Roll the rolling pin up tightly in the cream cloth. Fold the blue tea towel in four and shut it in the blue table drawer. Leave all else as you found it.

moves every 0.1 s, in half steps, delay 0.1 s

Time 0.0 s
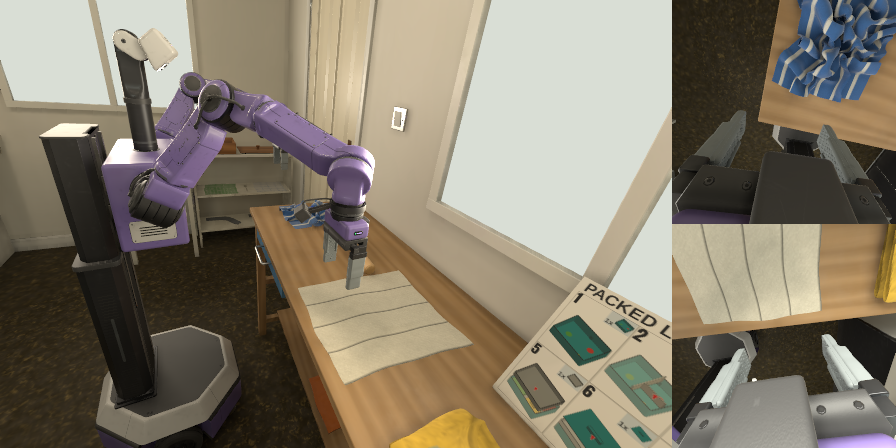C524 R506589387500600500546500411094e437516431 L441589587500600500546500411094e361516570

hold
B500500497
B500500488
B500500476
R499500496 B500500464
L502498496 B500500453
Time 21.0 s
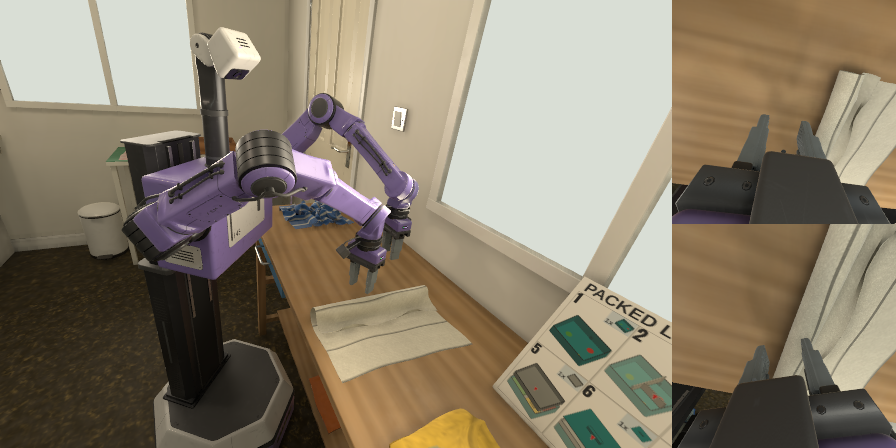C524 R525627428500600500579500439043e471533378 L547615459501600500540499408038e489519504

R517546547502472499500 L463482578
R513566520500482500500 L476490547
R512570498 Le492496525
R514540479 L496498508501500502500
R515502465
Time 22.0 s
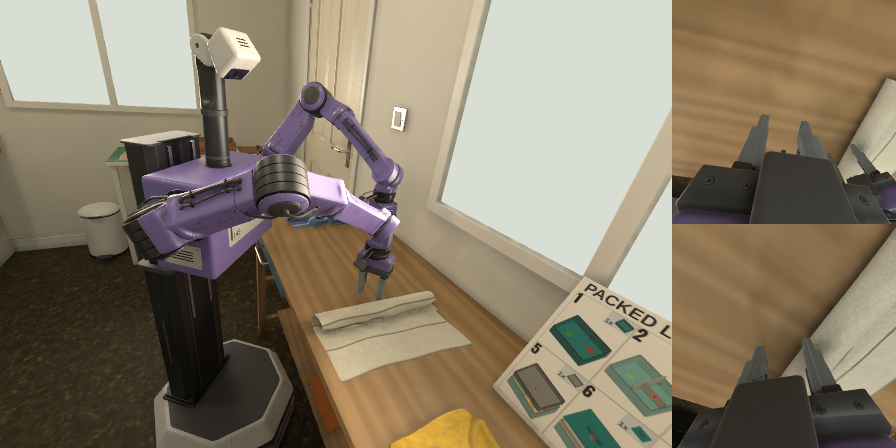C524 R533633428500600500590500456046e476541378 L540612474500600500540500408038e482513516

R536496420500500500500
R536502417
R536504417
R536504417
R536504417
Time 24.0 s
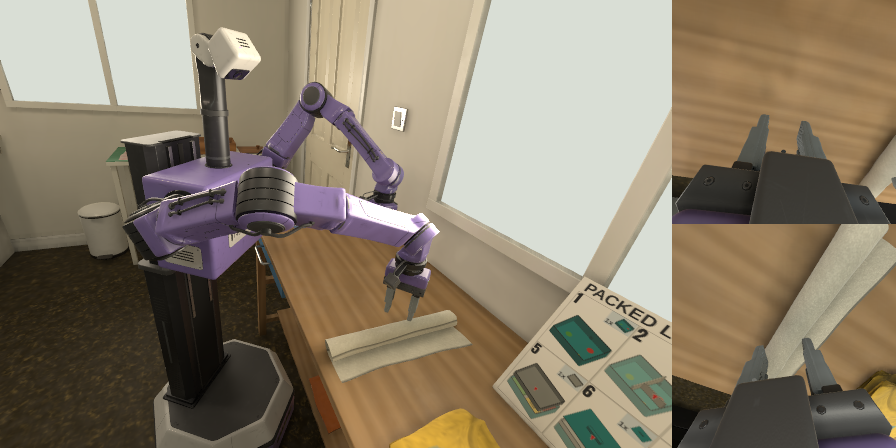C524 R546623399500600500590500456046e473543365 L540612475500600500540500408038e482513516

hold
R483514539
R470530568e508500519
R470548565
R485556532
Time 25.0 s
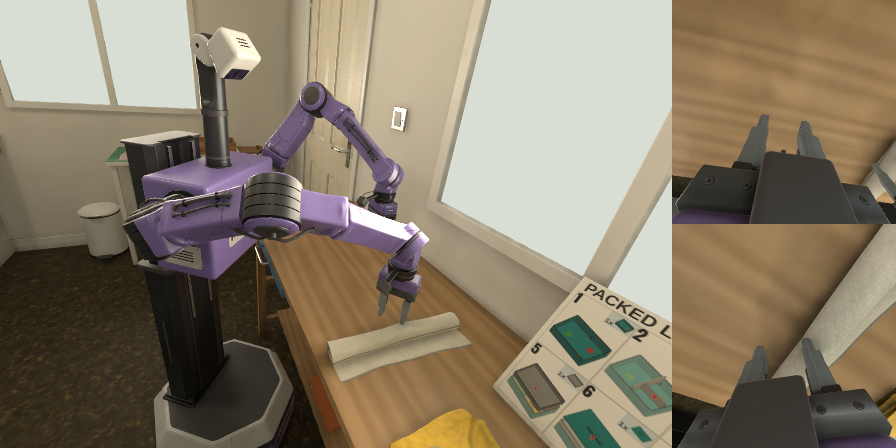C524 R544631402500600500590500456046e475546366 L540612474500600500540500408038e482513516

R534504424
R533504423
R533504423
R533504423
R534502424
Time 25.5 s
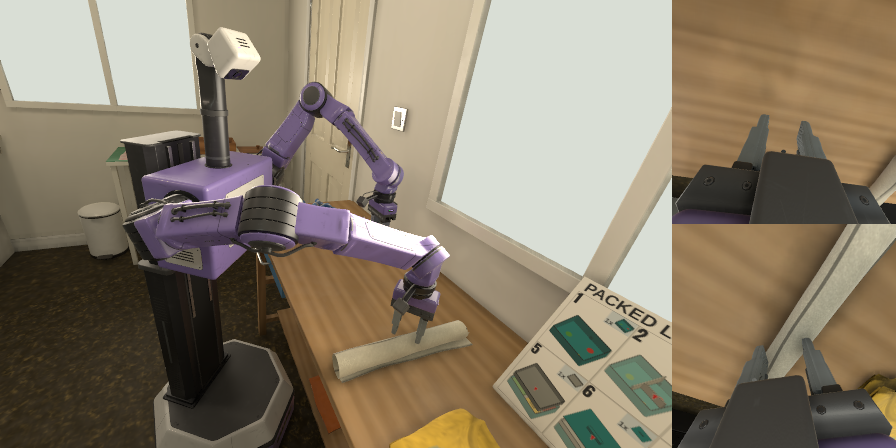C524 R551631387500600500590500456046e475550363 L540612474500600500540500408038e482513516

R533502425
R532502428e507536492
R523484448
R511462478
R490452526
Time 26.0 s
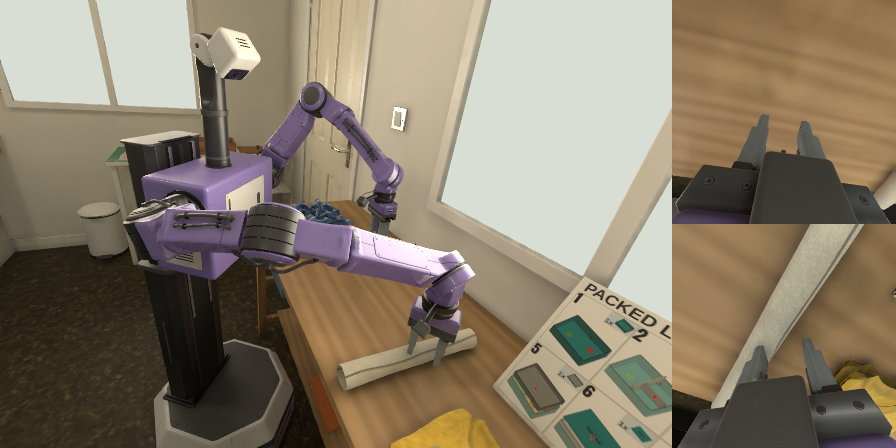C524 R557631373499600500590501456046e476556361 L540612474500600500540500408038e482513516

R473454560
R472472558
hold
hold
R500500503
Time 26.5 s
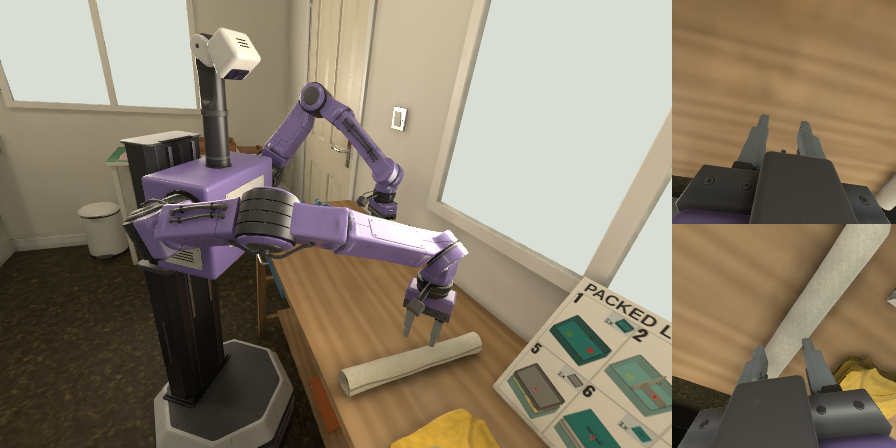C524 R554623380500600500590500456046e474549361 L540612475500600500540500408038e482513516

hold
hold
R498500501
hold
hold
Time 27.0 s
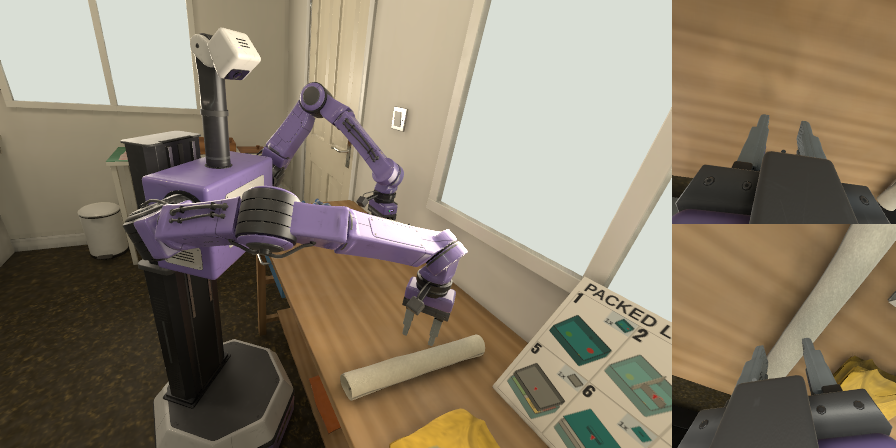C524 R554623381500600500590500456046e474549361 L540612475500600500540500408038e482513516

hold
hold
hold
R500496500 L500498500
R500488500e500490497 L500488500e500486497
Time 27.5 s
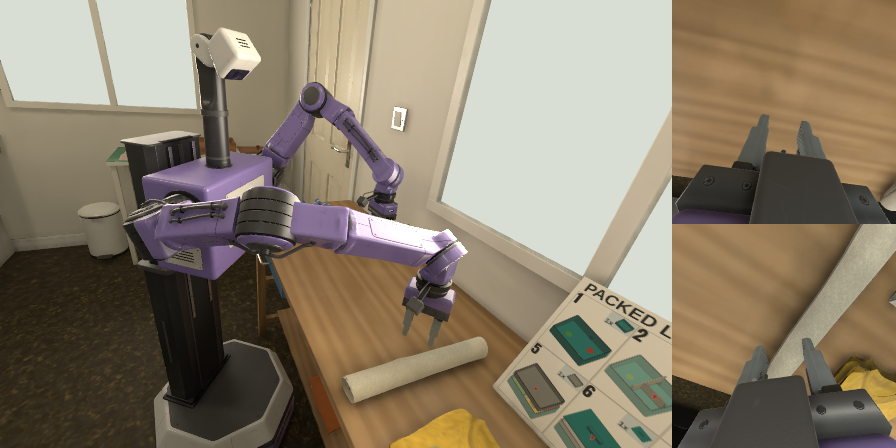C524 R554624381500600500590500456046e474549361 L540612474500600500540500408038e482513516

R500474500e500476497 L500474500e500472497
R500456500e500460497 L500456500e499456498
R498442501e499448498 L500442500e497448500
R500434500e497442500 L500434500e496444501
R500438500e498442501 L498438501e497444502
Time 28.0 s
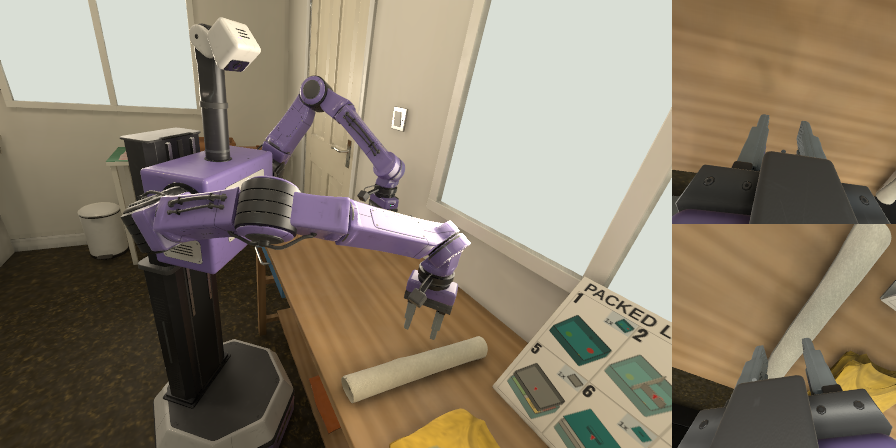C524 R554618381500600500590500456046e474544361 L540606474500600500540500408038e481508516

R500442500e500444500 L498442501e498444501
R500442500e500442500 L500444500e498444501
R500444500e500444500 L500444500e500444500
R500444500e500444500 L500444500e500444500
R500446500e500444500 L499444498e500444500
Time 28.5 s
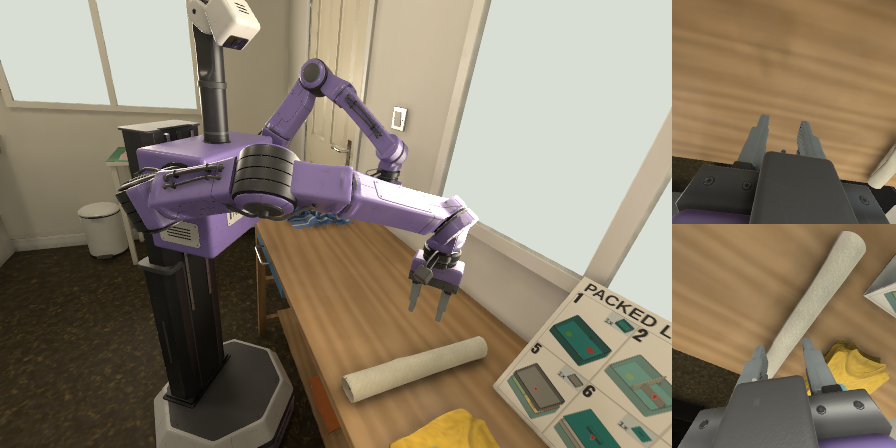C524 R554605381500600500590500456046e474532361 L540593474500600500540500408038e481496516

R500446500e500444500 L500446500e500444500
R500444500e500444500 L500444500e500444500
R500446500e499444498 L500446500e500444500
R498452501e502448499 L500452500e504446499
R498466501e502458499 L500466500e506456498
